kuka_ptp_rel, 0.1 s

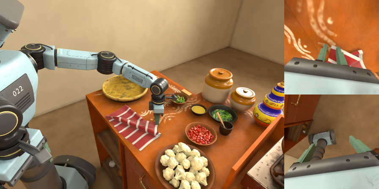R joints 105 63 -80 125 -71 105 -115, 331 -264 1051, 0 0 -100, 0 -100 0, 110. L joints 78 27 -90 49 88 -78 32, 594 263 793, 0 -4 -100, 16 -99 4, 29. Torso joints 226. Camera 631 -466 1486, -13 80 -59, 99 16 0

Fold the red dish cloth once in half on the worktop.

R: PTP_REL {A1 -0.02, A2 -0.06, A3 -0.03, A4 -0.09, A5 -0.03, A6 0.00, A7 -0.03}
L: PTP_REL {A1 -0.15, A2 -0.18, A3 0.02, A4 -0.37, A5 0.00, A6 0.10, A7 -0.17}
L: GRIP(0.0)
